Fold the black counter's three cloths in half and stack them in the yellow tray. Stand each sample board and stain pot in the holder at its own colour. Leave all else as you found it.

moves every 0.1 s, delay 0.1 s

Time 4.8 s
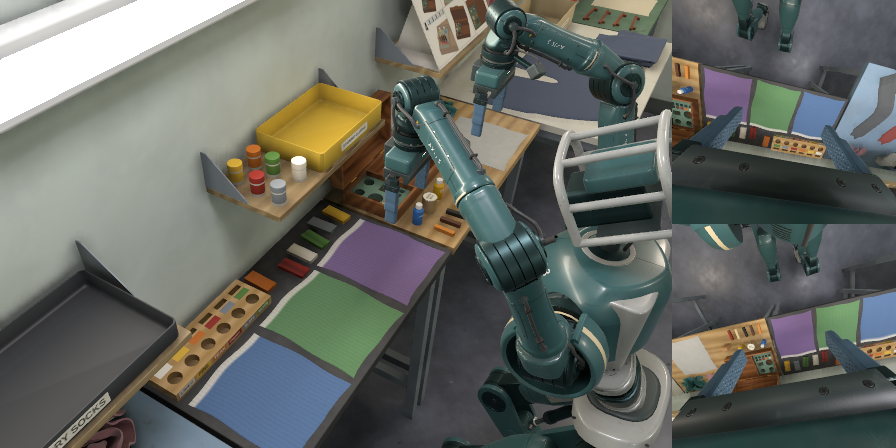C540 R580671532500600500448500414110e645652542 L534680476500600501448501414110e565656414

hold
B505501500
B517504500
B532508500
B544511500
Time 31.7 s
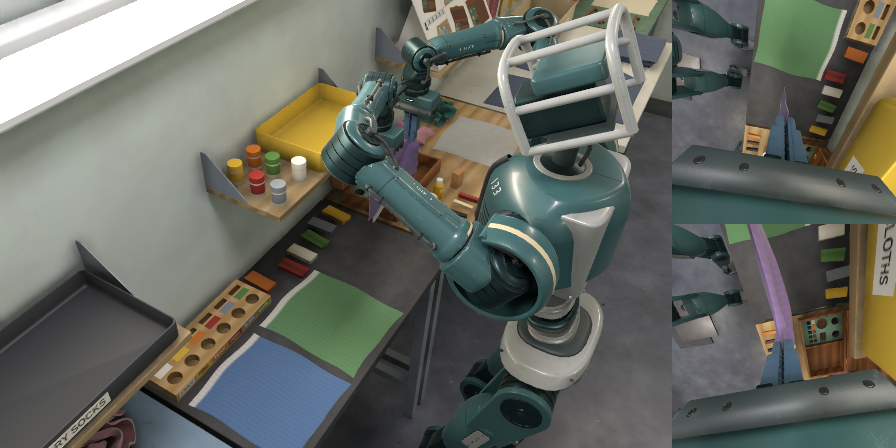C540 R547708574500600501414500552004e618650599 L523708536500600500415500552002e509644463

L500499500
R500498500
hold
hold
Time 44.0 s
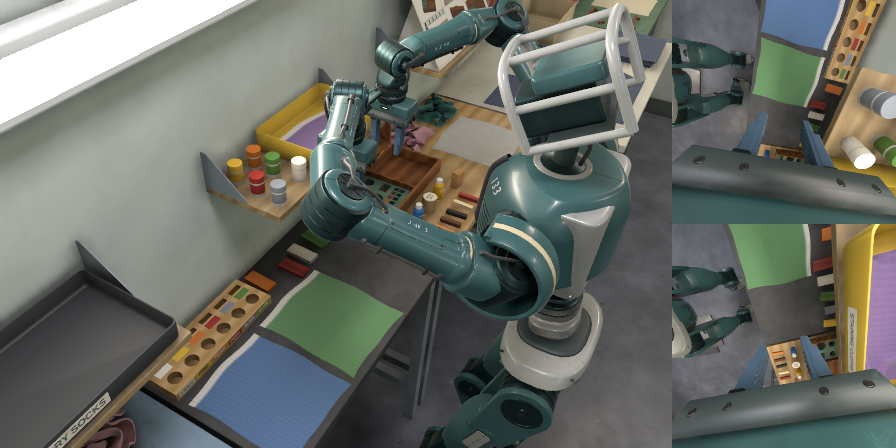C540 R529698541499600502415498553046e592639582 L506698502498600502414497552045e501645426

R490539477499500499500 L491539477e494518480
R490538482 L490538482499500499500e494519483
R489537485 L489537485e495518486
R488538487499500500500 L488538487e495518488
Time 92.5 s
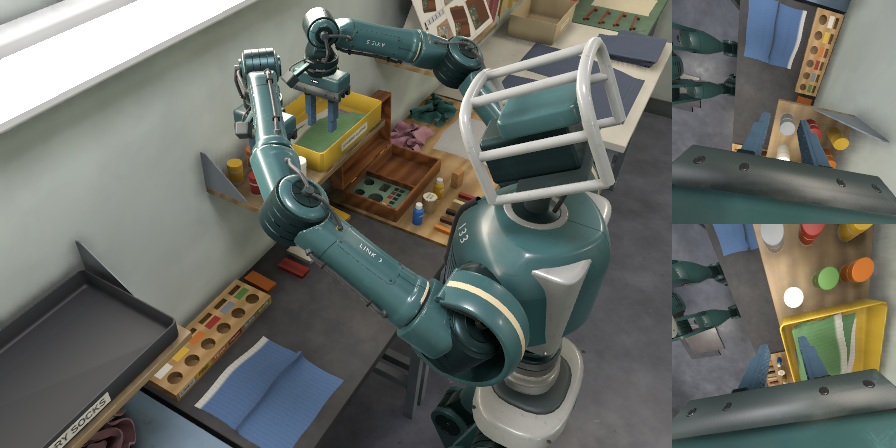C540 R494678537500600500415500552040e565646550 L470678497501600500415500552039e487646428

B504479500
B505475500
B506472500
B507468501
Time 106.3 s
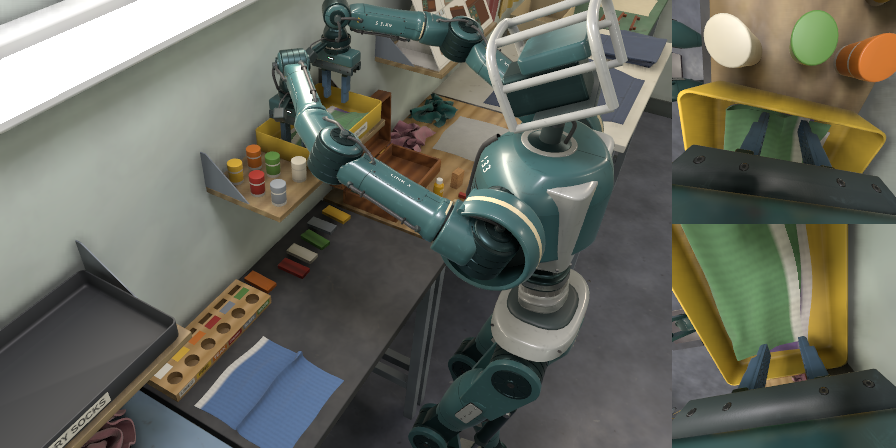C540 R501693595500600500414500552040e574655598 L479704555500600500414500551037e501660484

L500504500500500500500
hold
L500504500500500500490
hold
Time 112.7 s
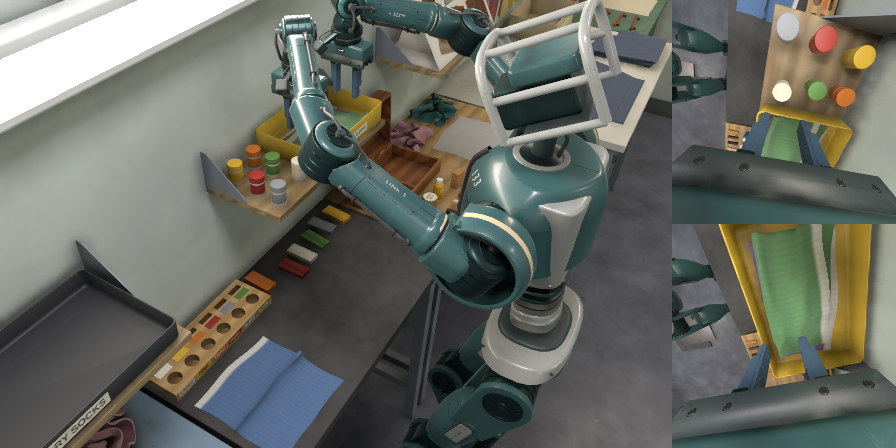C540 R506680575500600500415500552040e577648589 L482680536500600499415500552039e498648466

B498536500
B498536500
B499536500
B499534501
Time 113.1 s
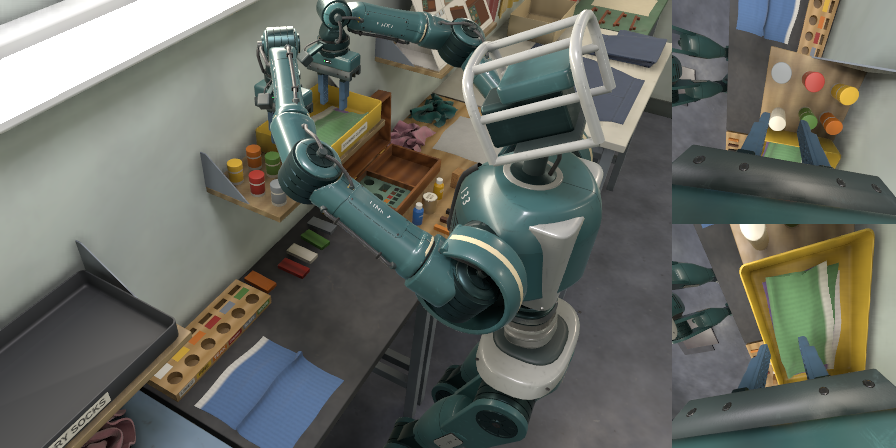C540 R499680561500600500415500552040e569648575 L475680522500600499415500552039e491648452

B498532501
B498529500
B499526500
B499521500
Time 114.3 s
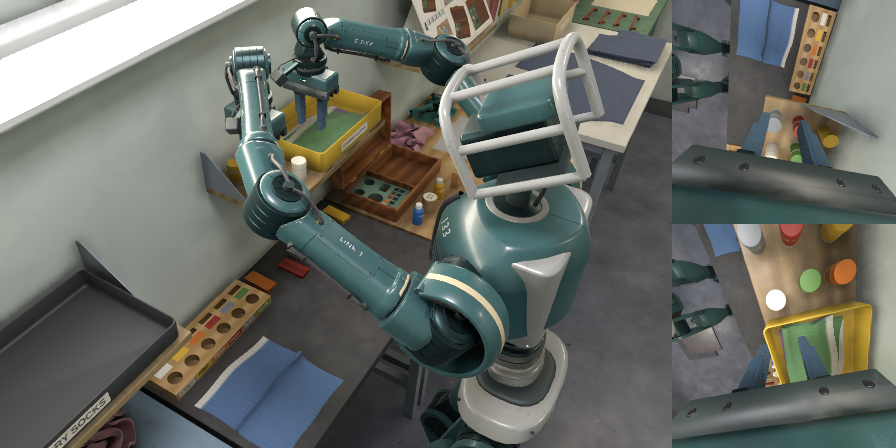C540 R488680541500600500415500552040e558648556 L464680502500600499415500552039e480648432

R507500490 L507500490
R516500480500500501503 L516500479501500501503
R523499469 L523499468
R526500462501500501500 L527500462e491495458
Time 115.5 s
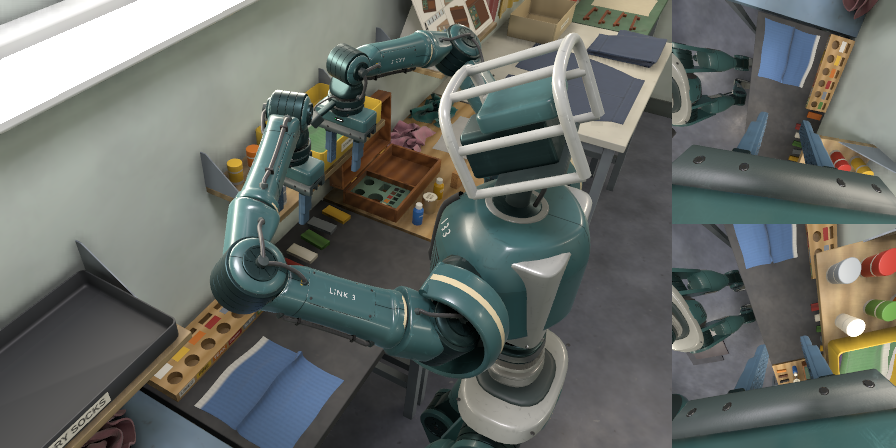C540 R506683507498600502414497552046e563642555 L482683467497600502415496552045e473649394

R497535468 L498534468499500498500e499520467
R496539469499500499503 L496539469e500524467
R494541471 L494541470499500499500e502525468
R493541473499500499504 L493541473e503526471
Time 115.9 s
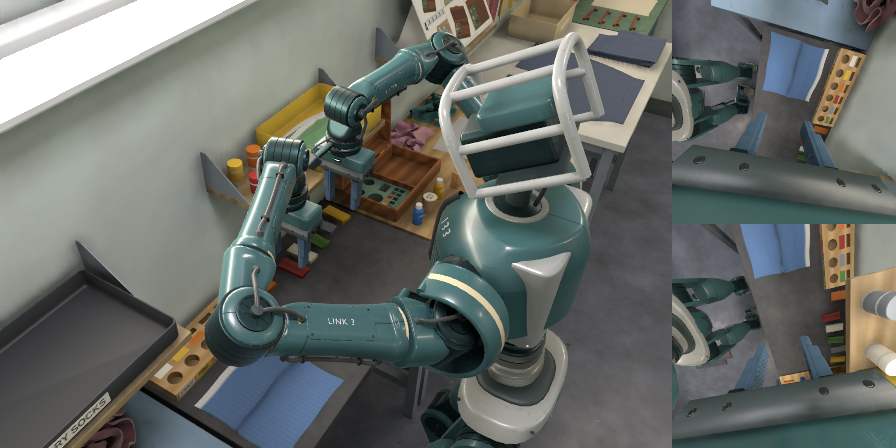C540 R505698492499600501414499552046e554645550 L481698453499600501414498552048e473658379

R491541476 L492540476499500499500e504524475
R490540480 L491540479499500499503e505522478
R489539482 L490539482e506519480
R489539483 L489538483
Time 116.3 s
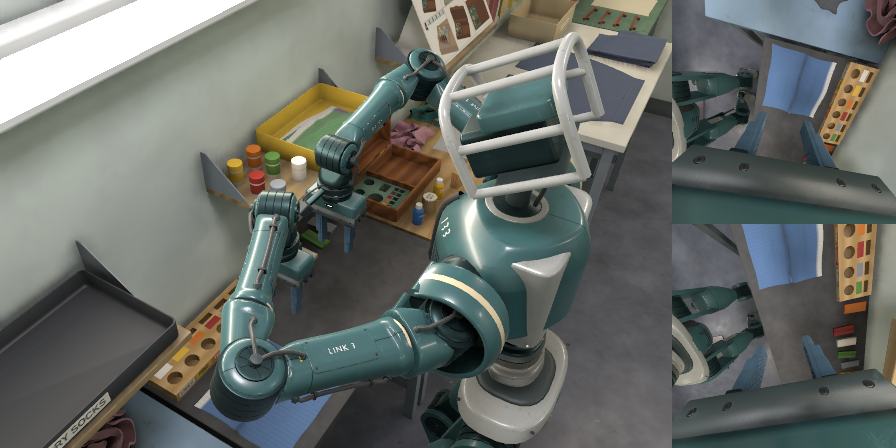C540 R502716482500600500414500552050e544651543 L478716442500600500414500552051e475668367

R490540484 L490539484
R490540485 L490541485
R490541485 L490542486
R490542486 L490542486
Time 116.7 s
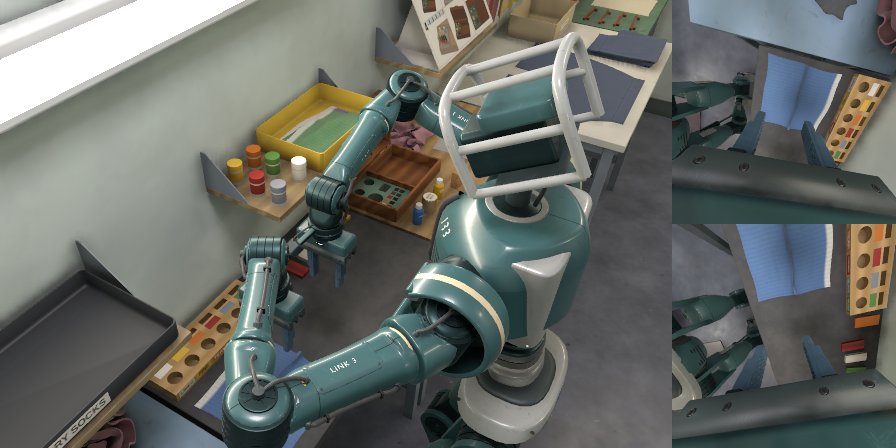C540 R497733475501600500414500552050e536660537 L473733435500600500414500552051e478676360

R490543487 L490542487
R491542488 L490541488
R492540489 L491540489e503508497
R491539490 L491539490e499505500
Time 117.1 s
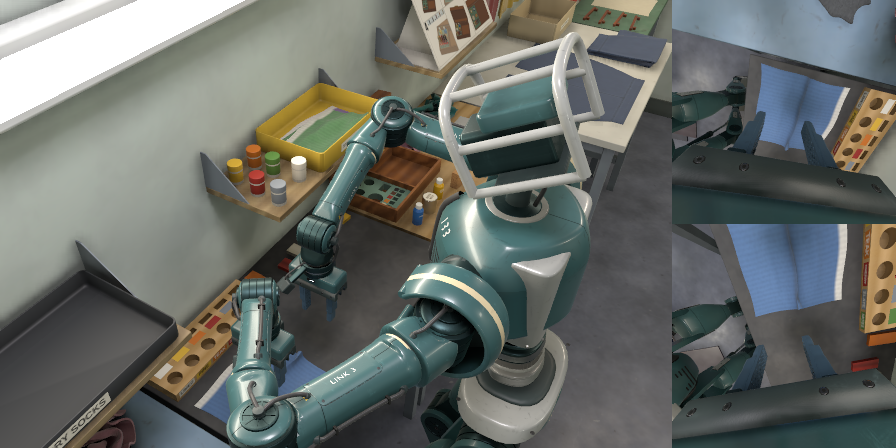C540 R493752469500600500415500552050e529671529 L469752429500600500414500552051e480683356

R489539493 L489538493e498507504
R487538497e493524484 L485537497
R482536502 L479536502e491511514
R477533505 L475534506e489513518
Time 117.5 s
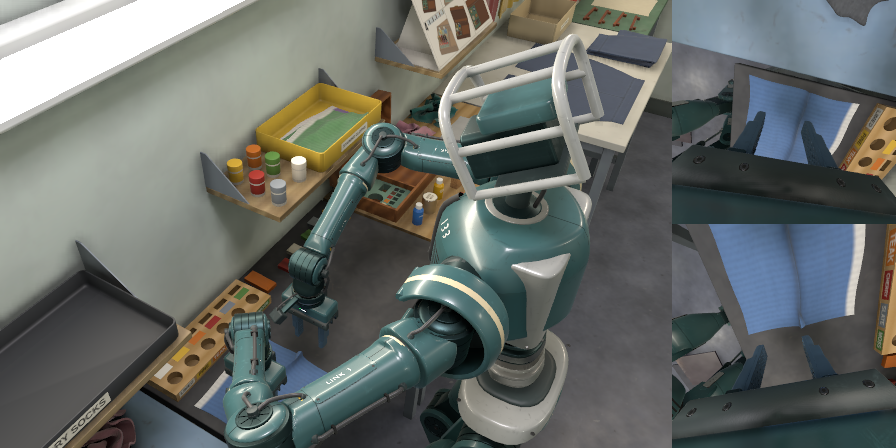C540 R488769465501600500415500552050e526683522 L464769426500600500414500552051e479685358

R480527506 L478527507e490509517
R485518505 L484517506e493506513
R493509502 L492508503e497504506
Le499501502
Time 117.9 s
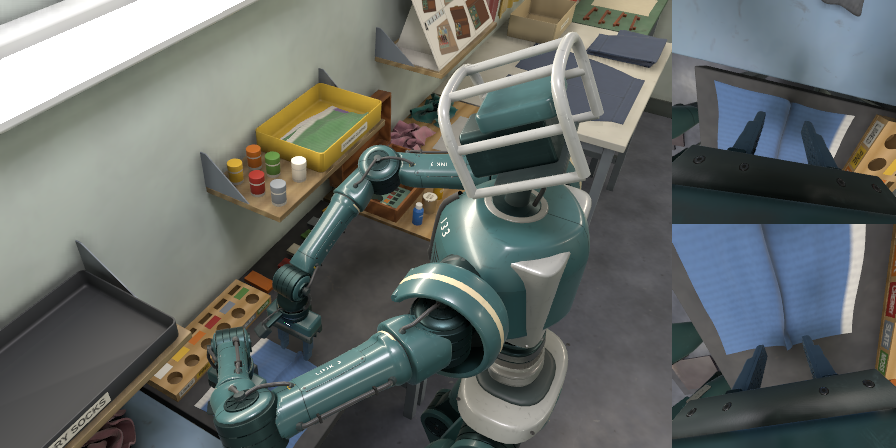C540 R480781467500600500415501552050e525692517 L454781429500600500414500552051e474690366

hold
hold
R500504500500500500494 L500505500500500500494
R500510500500500500484e501511499 L500511500500500500484
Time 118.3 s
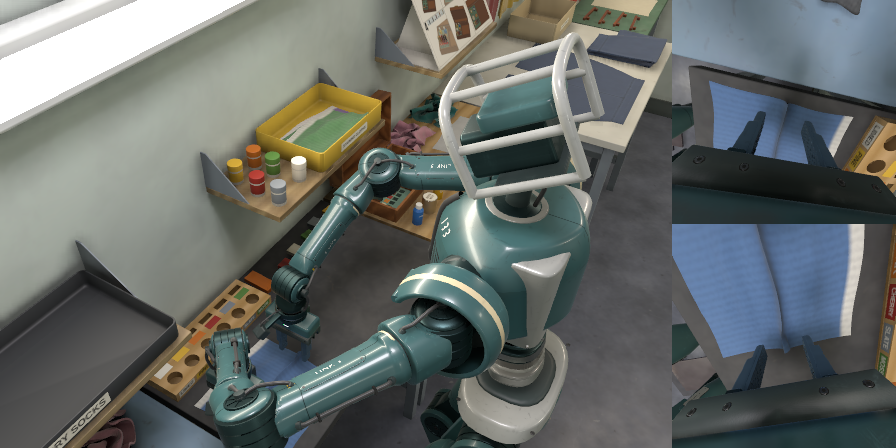C540 R479782467500600500415500552050e525693517 L454781429500600500414500552051e474690366

R501516500e503519500 L500516501
R501519501500500500491e504522500 L500518501500500500492
R501516501e503517499 L501516501
R501511501 L501511500
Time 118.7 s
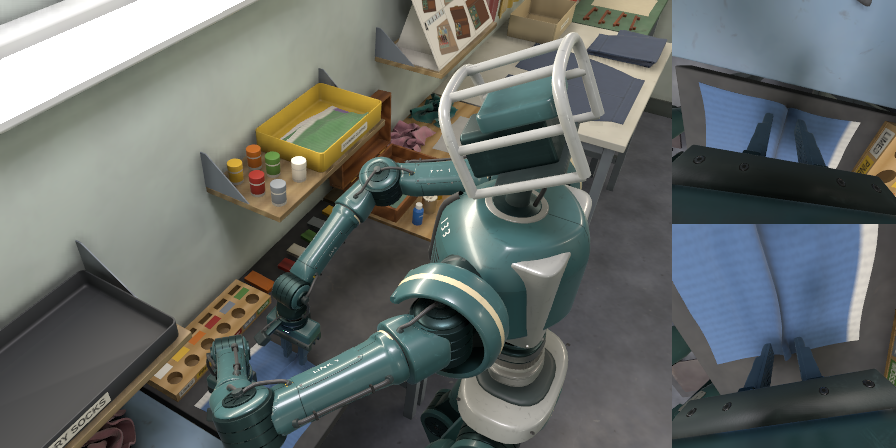C540 R480788467500600500415500552030e526700517 L454788429500600500414500552030e473693368

R500505500 L500505501
hold
hold
hold
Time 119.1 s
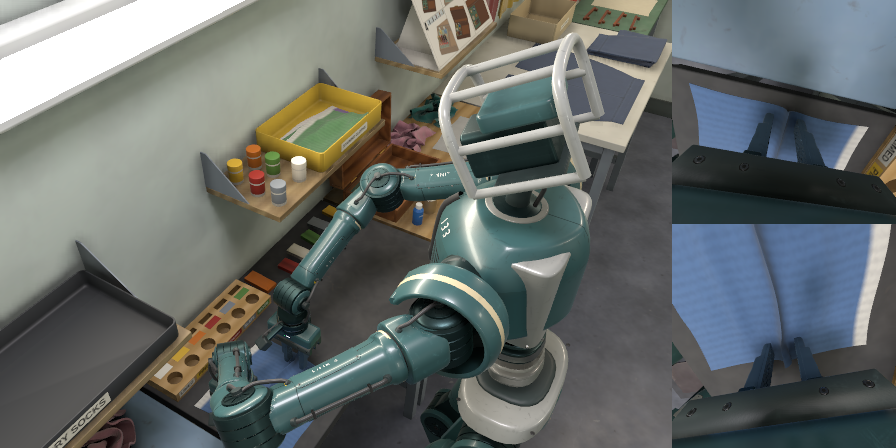C540 R480791468500600500415500552030e527702516 L454791429500600500414500552030e473694370

R500500500501499500485 L500500500500500500485
hold
R500500500500500500500
hold
hold
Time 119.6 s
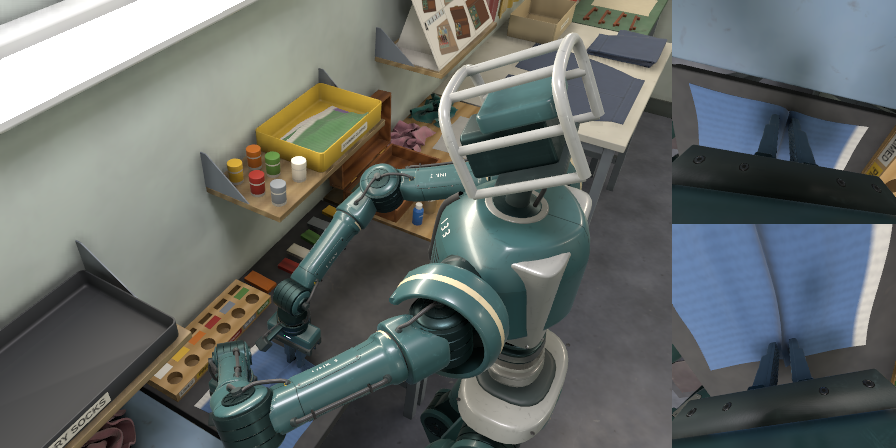C540 R480791468500600501414500551015e527702516 L454791429500600500414500552015e473694370

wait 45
R500500500500500500493 L500500500500500500492
R500500500500500500493 L500500500500500500492
R500500500500500500493 L500500500500500500494
hold
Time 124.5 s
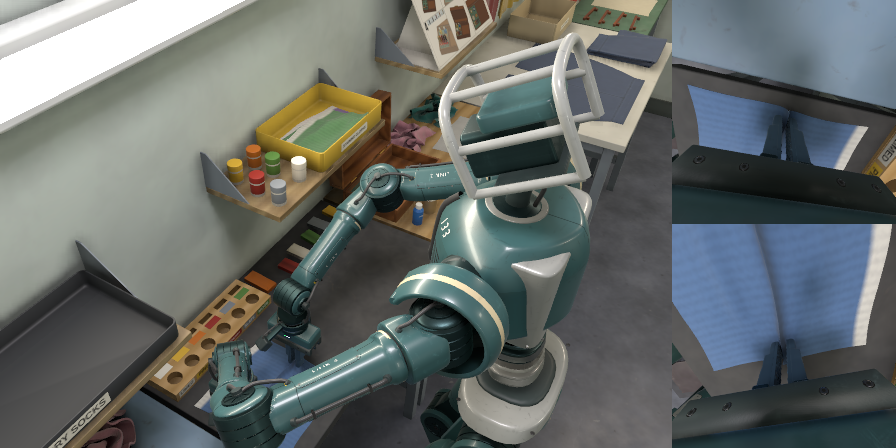C540 R480791468500600500414500551007e527702516 L454791429500600500414500552004e473694370

hold
R500501501500500500495
hold
hold
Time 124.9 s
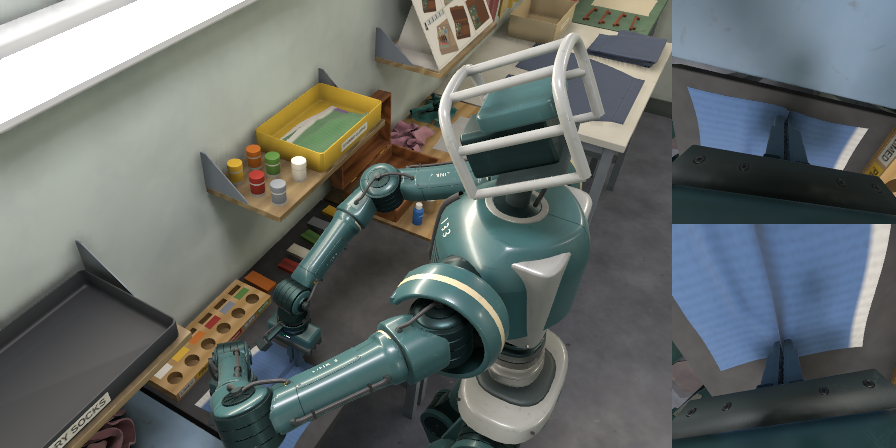C540 R480790468500600500414500551003e527702516 L454791429500600500414500552003e473694370

hold
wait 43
R500495500 L500494500
R500488500 L500487500
R501481500 L501480499
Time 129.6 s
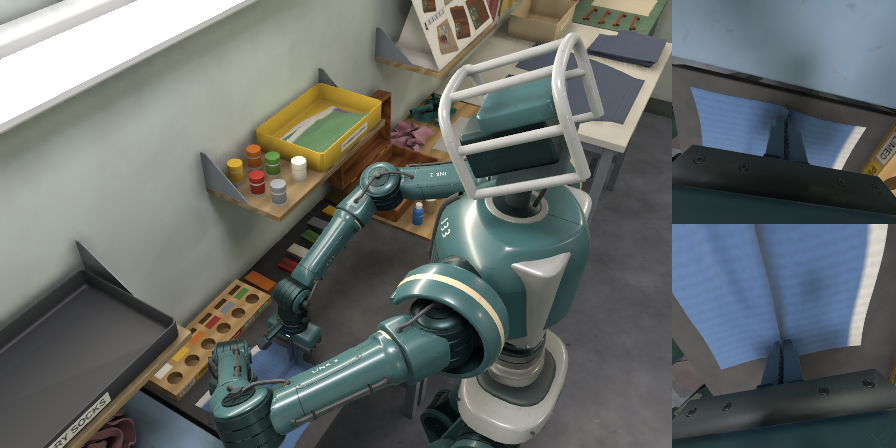C540 R480789468500600500414500551003e527702517 L454789429500600500414500552003e473694369

R503476500 L503476498500500499500
R504475499500501500500 L505476498
R506476499 L506476498
R509477499 L509477498
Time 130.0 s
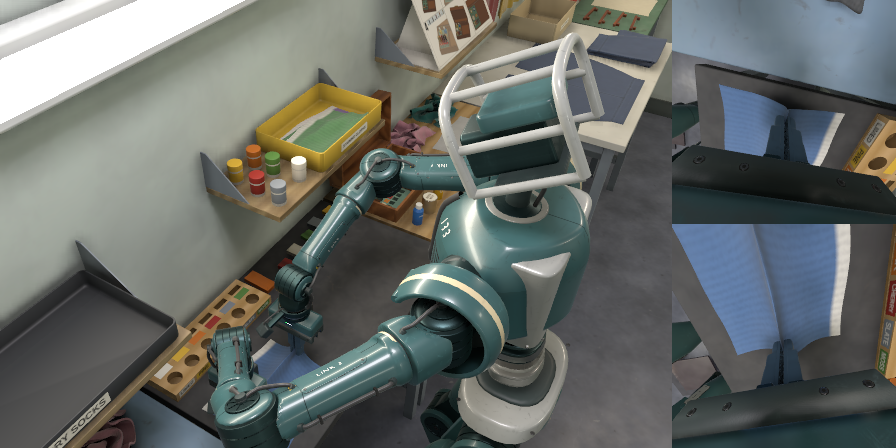C540 R481779467500600500415500552003e526695520 L456779429501600500414500552003e475690365

R512478499 L512478497500500500500
R513478500 L513478498
R513478500 L513478500
R512477501 L511478501e503491494
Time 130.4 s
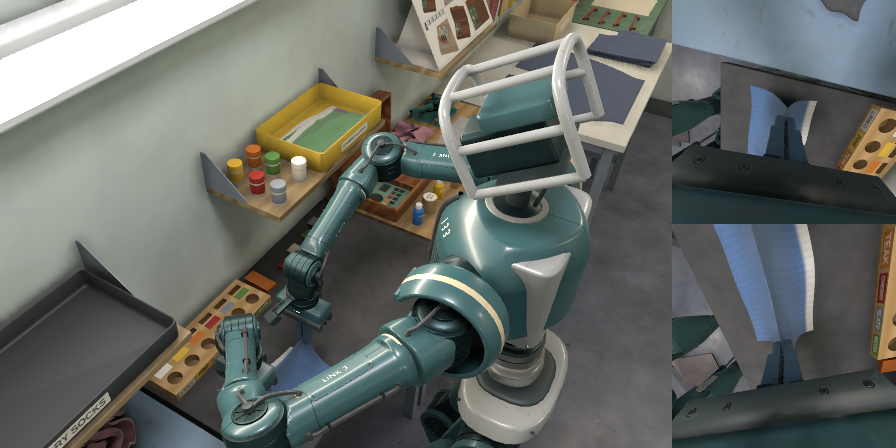C540 R486769467499600500415499552003e527688524 L461769428500600501414500552003e478687360

R510477503 L510478502e502491496
R509477505 L509477503e501494497
R509477506 L509477505e502495498
R509477506 L509477506e500493501
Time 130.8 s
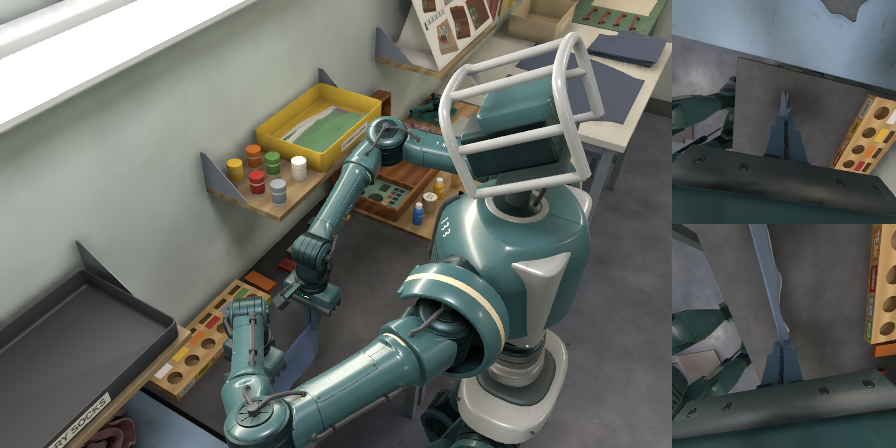C540 R491759469500600500415499552003e528681529 L465759429501600501414500552003e479684358

R508478507 L508478506
R506482506 L506482506
R504488504 L504488504
R502494503 L502494502
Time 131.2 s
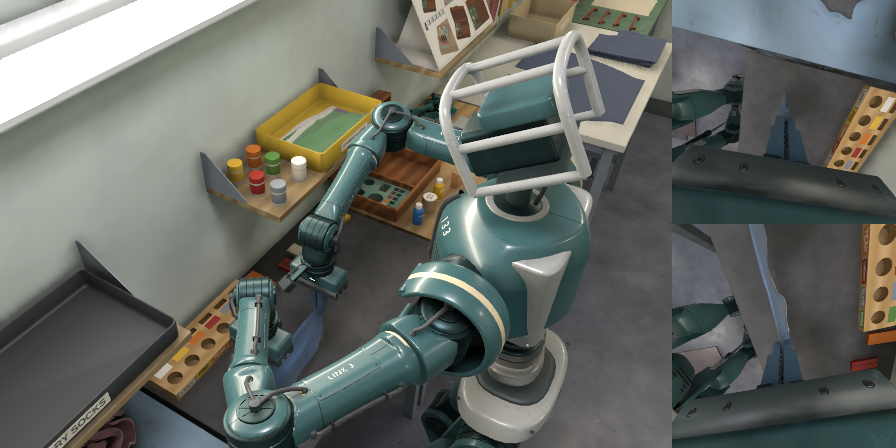C540 R494750471500600500414500552003e530675533 L468750432501600500414500552003e479681358

hold
hold
hold
hold
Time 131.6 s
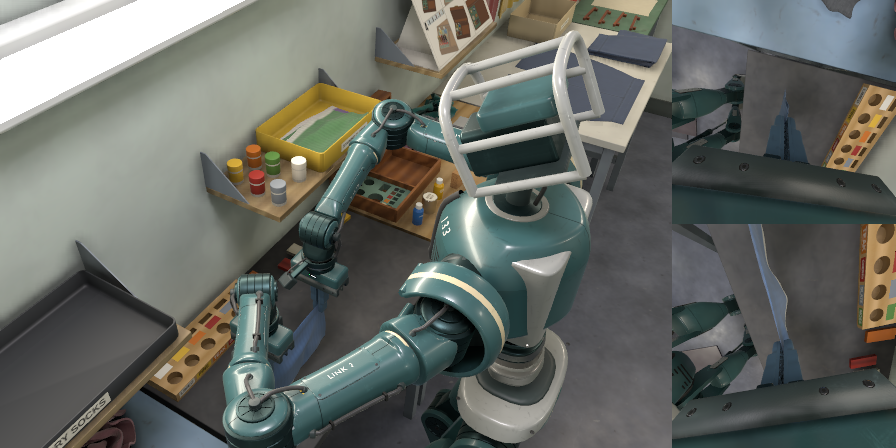C540 R494749472500600500415500552003e531674534 L469749432501600501414500552003e478681359

hold
hold
hold
hold
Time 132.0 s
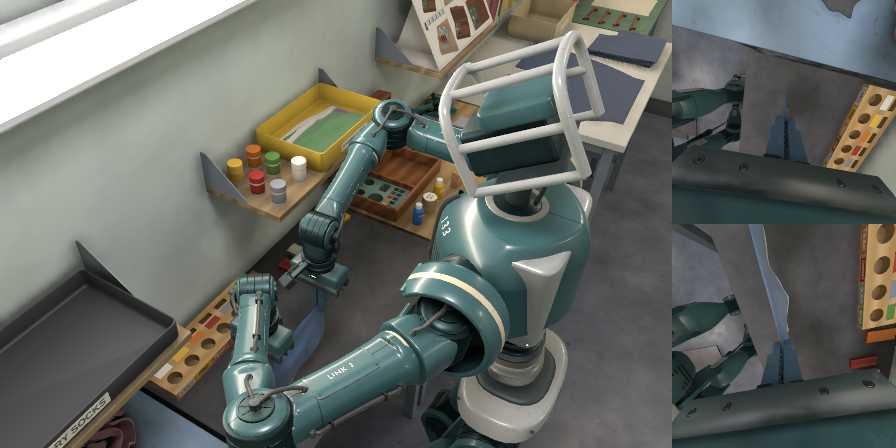C540 R494749472500600500415500552003e531674534 L469749432501600501414500552003e478681359

hold
hold
hold
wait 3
R502492504 L502493504500500501500
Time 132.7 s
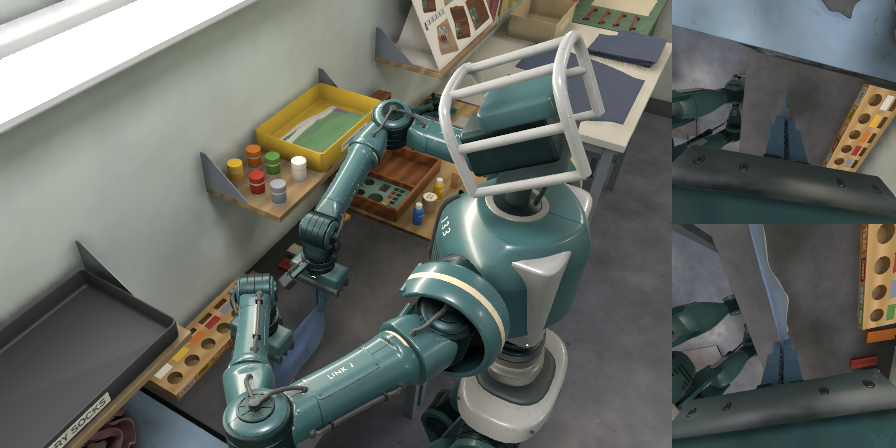C540 R494749472500600500415500552003e531674534 L469749432501600500414500552003e478681359

R505484509500500501500 L505484509
R507476514 L508476514500500502500
R509471518501500501500 L509471517501500502500
R509468519501500501500 L510469518501500502500
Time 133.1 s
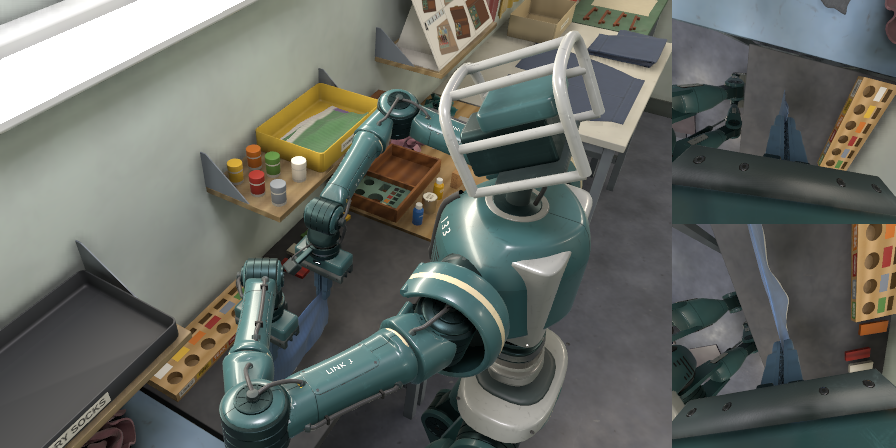C540 R496742476499600500415499552003e534670538 L471741437499600501414498552003e477679361

R509468519501500501500 L510469518501500502500e493485517
R509468519501500501500 L510469519501500502500e494481517
R509469519501500501500 L510469519
R509468519501500502500 L510468518501500501500
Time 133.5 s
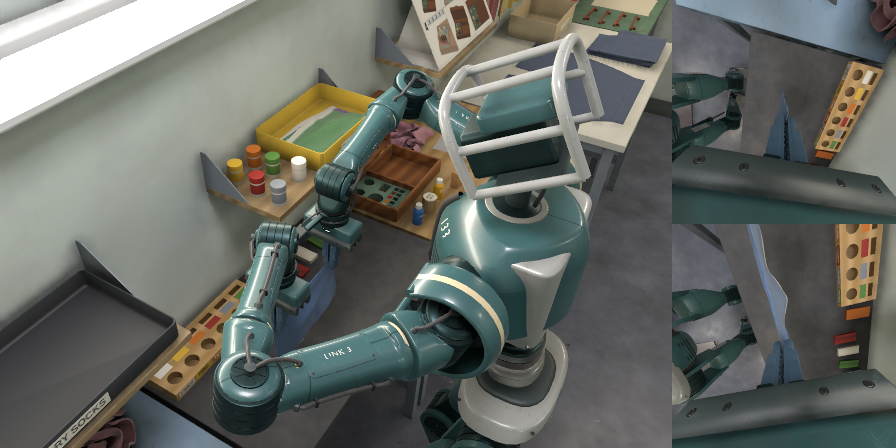C540 R500728485496600502414496552003e541663546 L476728445496600503415495552003e474673367

R509468519502500502500 L509469518501500502500
R509469520502500502500 L509469519501500503500
R509469520502500502500e522482512 L509469520502500503500
R509469521502500503500 L509469521502500503500
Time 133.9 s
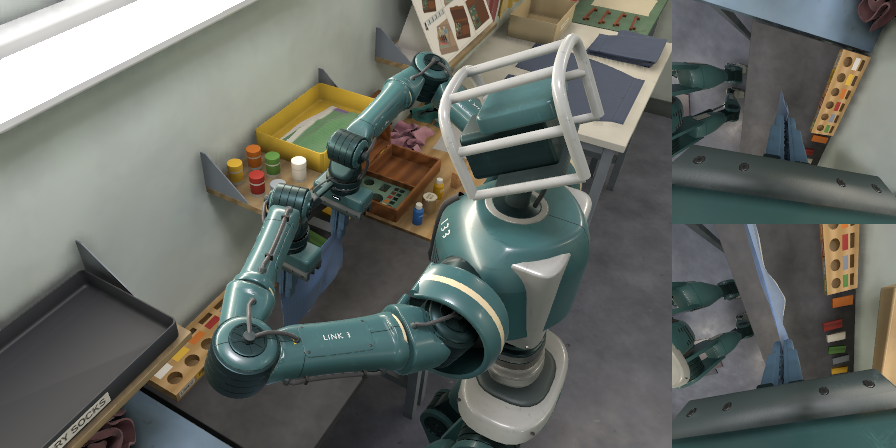C540 R504714493493600504415492551003e550656552 L480714453492600504415491552003e472665376

R509469521503500504500 L510470521502500504500
R510470521503500503500 L510470521502500504500
R509469521502500503500 L509470521502500504500
R509469521502500503500 L508469521503500503500e505478520
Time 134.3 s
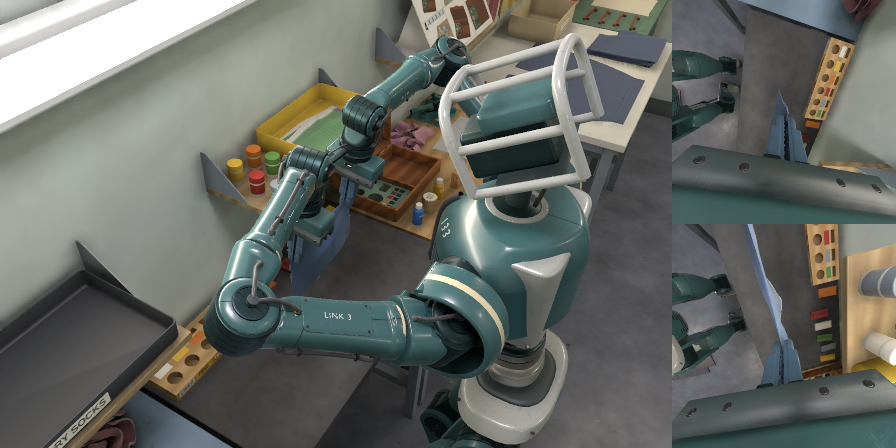C540 R508700503487599507415485551003e560650558 L484700463487599507415485551003e471657385

R509469521503500504500 L508469521503500503500
R508469521503500504500 L508469521502500504500
R507469521503501503500 L506469520502500504500
R506469520502501503500 L505469519502500504500
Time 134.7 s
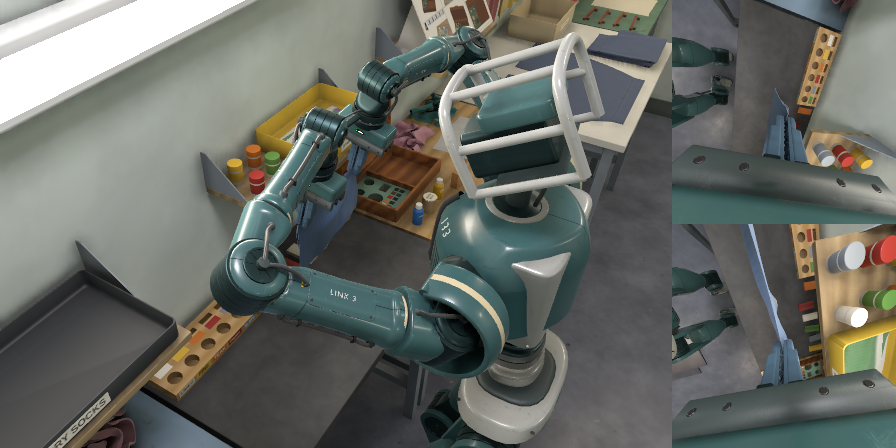C540 R511686512482598511416479550003e569646561 L487686472481598511416478551003e474648395

R505468519503500504500 L504468519503500504500
R503467519504500506500 L502468519504500506500e512481515
R499467519505500507500 L500467519505500507500e513481513
R497466520505500508500 L497466519505500508500e513483513
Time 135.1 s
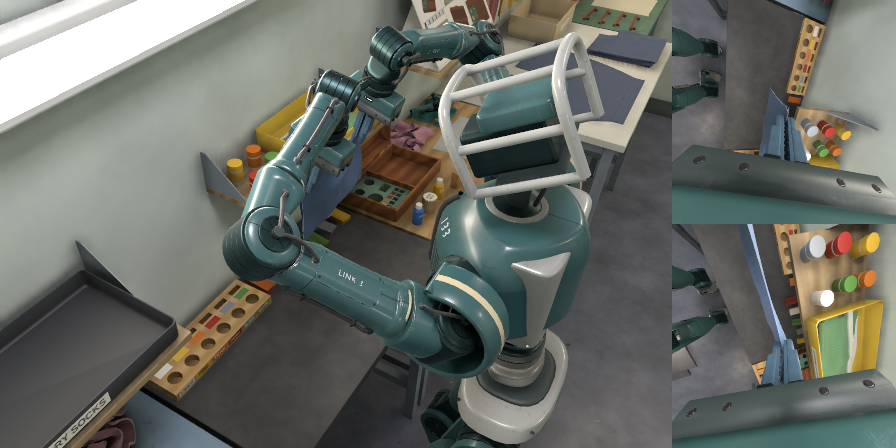C540 R513672520474595515418470549003e577643563 L489672480474595515418470549003e478640402

R495468519505500508500 L495468518505500508500e512485513
R495474515504500506500 L495474515504500506500e510489510
R496482510503500504500 L496482510502500504500
R498491505 L497491505501500503500
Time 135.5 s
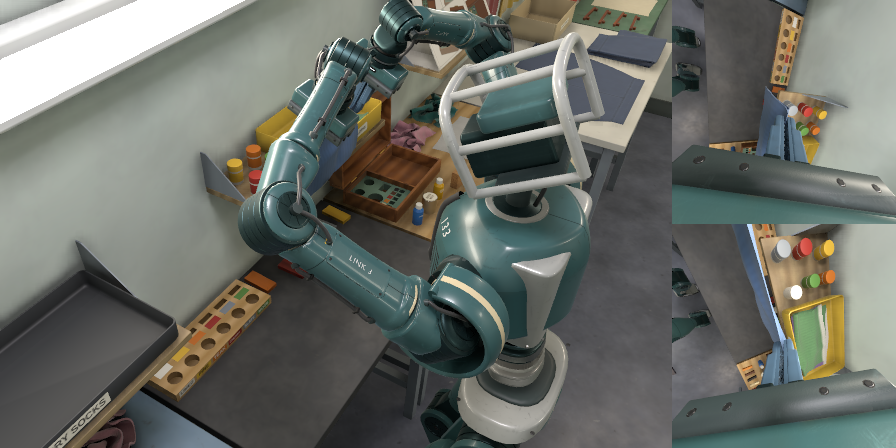C540 R511660527465591521422459547003e581640562 L487660487465591521422459547003e483634408

hold
hold
R500500500
hold
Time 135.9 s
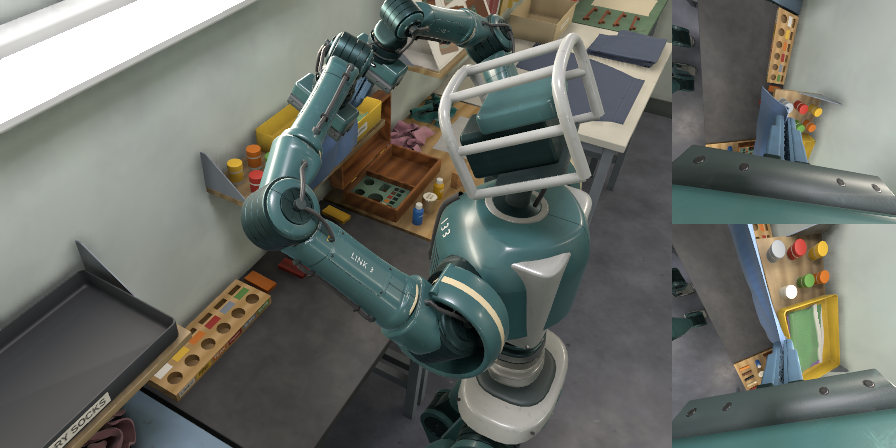C540 R510658528464591521422458547003e582640562 L487658488463590521423457547003e484633409

hold
B500498500
B500494500
B500489500
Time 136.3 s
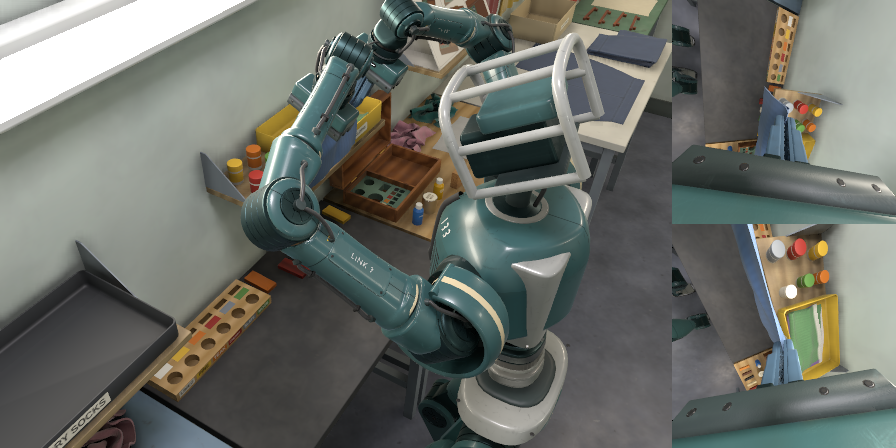C540 R511658528464591522422458547003e582639562 L487658489463590522423457547003e484633409

B500483500
B500478500
B500474500
B500471499
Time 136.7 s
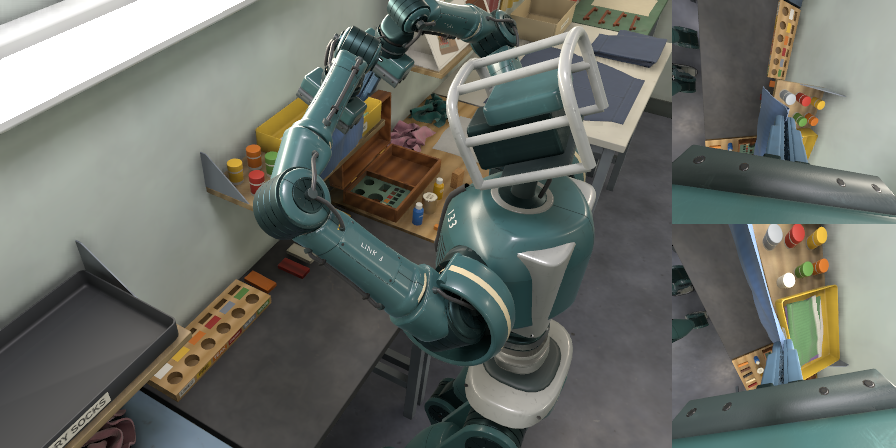C540 R515658535464591522422458547003e585639568 L491658495463590522423457547003e487633415

B500468499
B500466500
B500465500
B500464500
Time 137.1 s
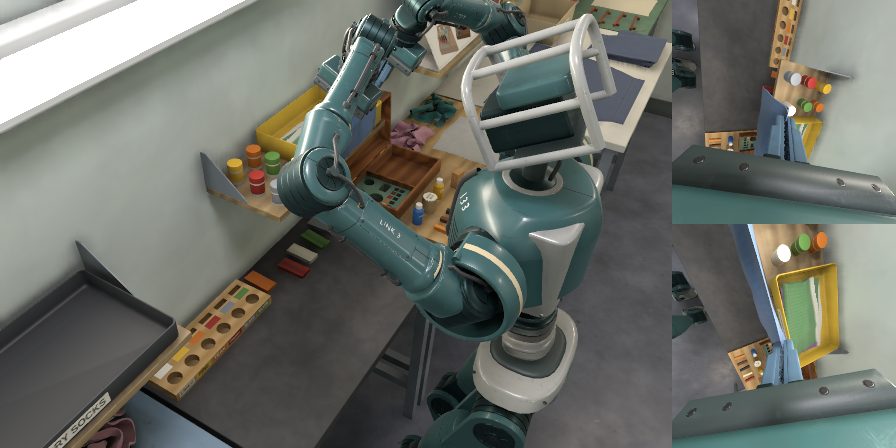C540 R522658548464591521422458547003e592639580 L498658508463590522423457547003e494633427

B500464500
B500465500
B500467499
B500470499
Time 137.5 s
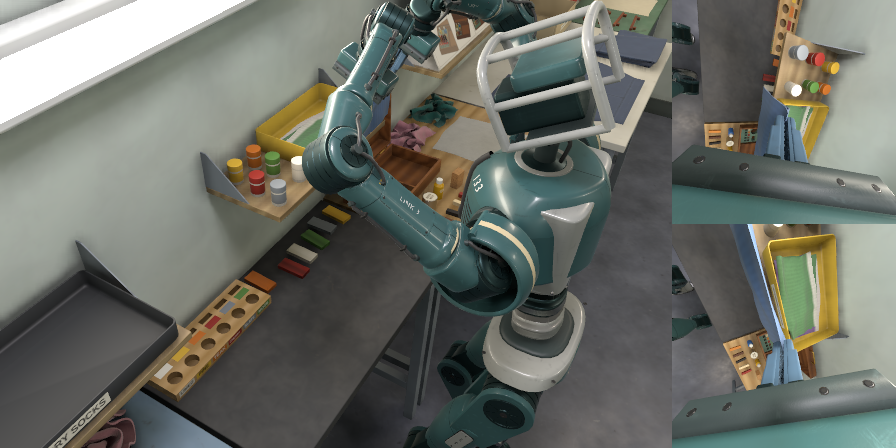C540 R530658561464591521422458547003e600639593 L506658521463590522423457547003e502633440

B500473500
B500477500
B500481500
B500486500
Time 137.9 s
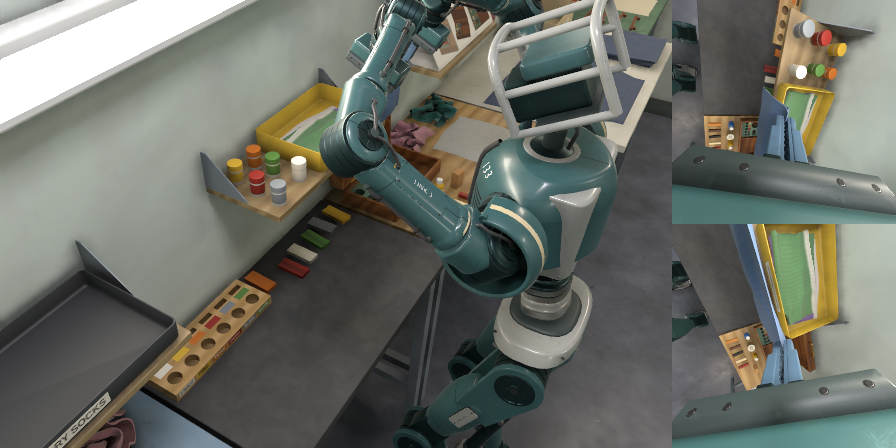C540 R536658571464591521422458547003e607640604 L512658531463590522423457547003e509633451

B500492500
hold
hold
hold
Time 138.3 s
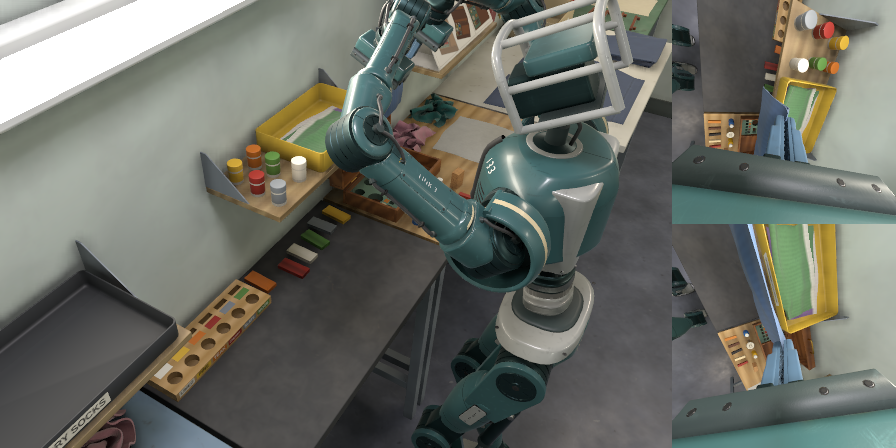C540 R538658574464591521422458547003e609640607 L514658534463590522423457547003e511633454

hold
hold
hold
hold
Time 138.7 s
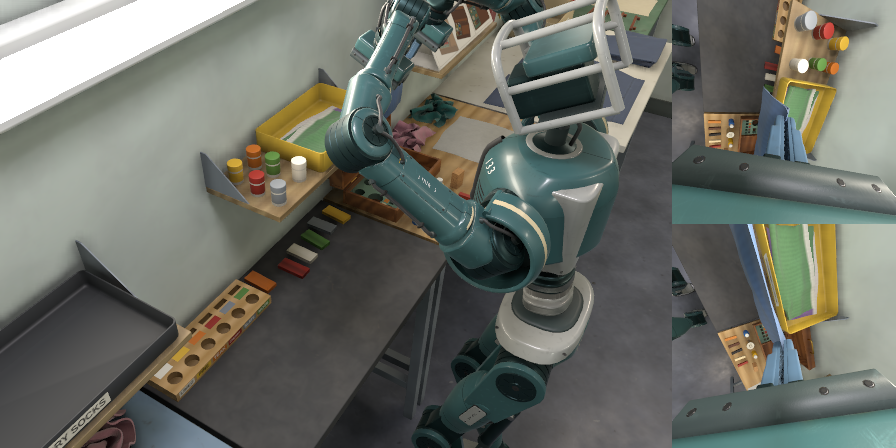C540 R538658573464591522422458547003e609639607 L514658534463590522423457547003e511633454

R495495503501500501500e502494496 L495494503501500501500
R489489506502500503500e503489493 L489488506502500502500
R483484509503500504500e499490492 L482484509502500504500
R478482512503500505500 L477483512503500505500
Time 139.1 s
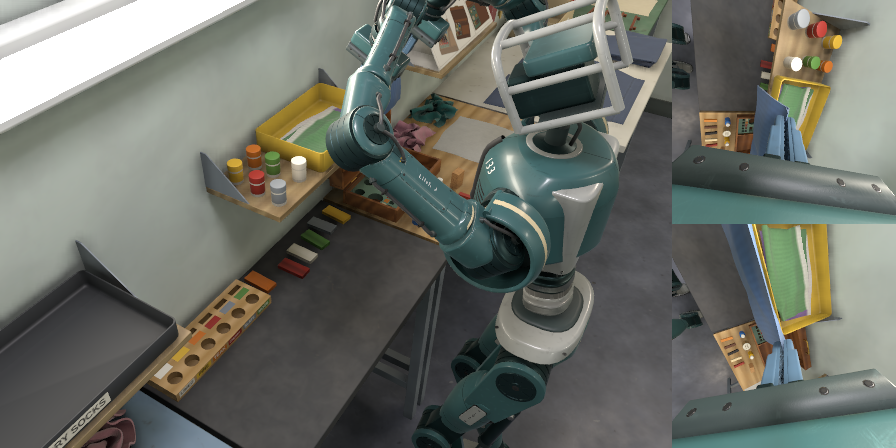C540 R535655575462590523423455546003e610637606 L511655535462589523424455546003e511632455

R475486515503500505500 L475487514503499505500
R475491515503500506500 L475492515503499505500
R475496516503500505500 L474496515503500504500
R474498517503500504500 L474498516503500504500
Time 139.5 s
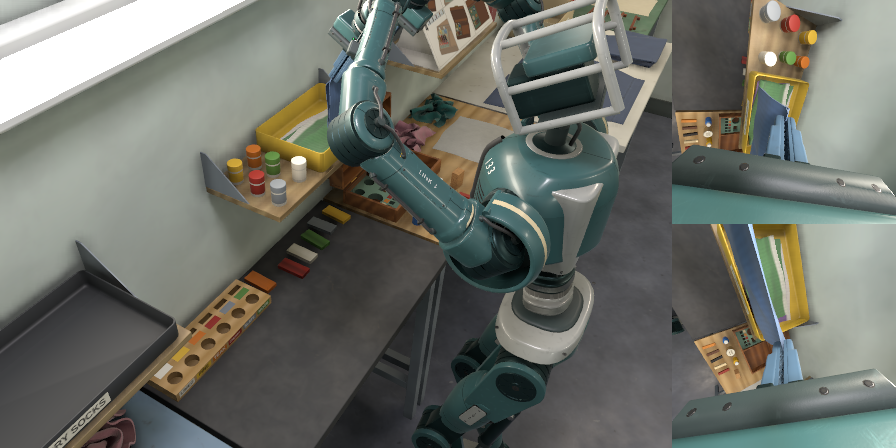C540 R524650581455585527427448544003e606636603 L500650541455585527427448544003e512632458

R472499517503500504500 L472499517502500504500e500503509
R472500517503500505500 L472500517502500504500e500502509
R474501517503500504500 L473501516502500504500
R475503516502500503500 L474503515502500503500
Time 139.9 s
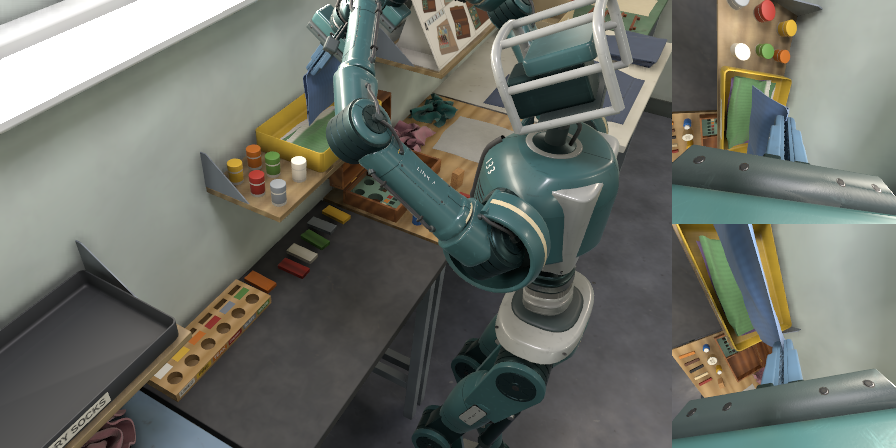C540 R512649588451582530430442542003e601637602 L488650549451582530430443542003e511634462

R474507516501500502500 L475507516502500502500
R475511516501500502500 L475511516501500502500
R476515516501500502500 L476514515501500502500
R478516515501500502500 L477516514501500502500
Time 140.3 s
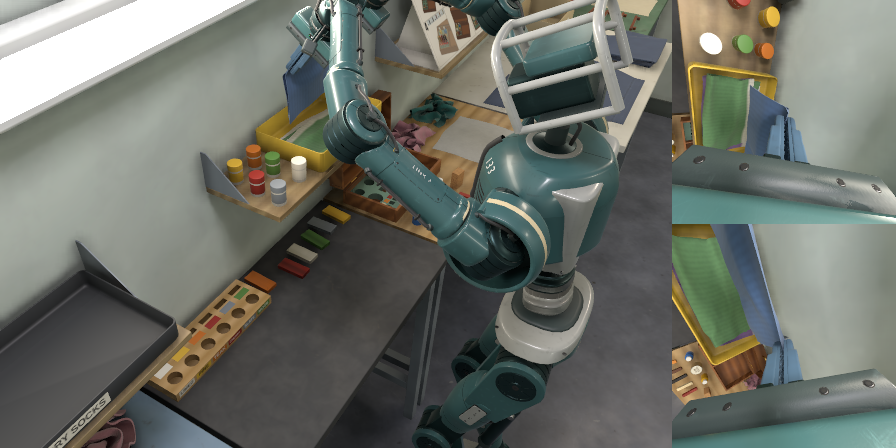C540 R501653595448580531432440541003e595640601 L477653555448580531432440541003e510638468

R480518513501500501500 L479519512
R482519511 L482520511
R486517509 L486517508
R492513506 L491512505e499504503
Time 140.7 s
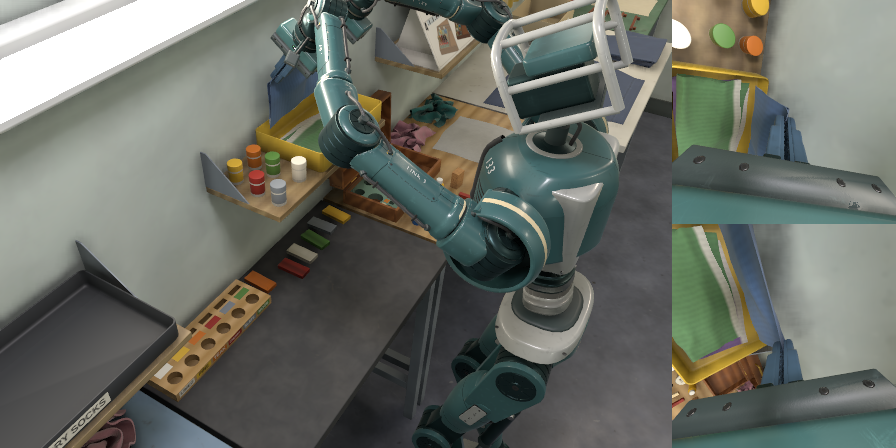C540 R492661600448579532432439541003e589644601 L468661561447579532432439541003e507643473

R497507502 L496506502
hold
hold
hold
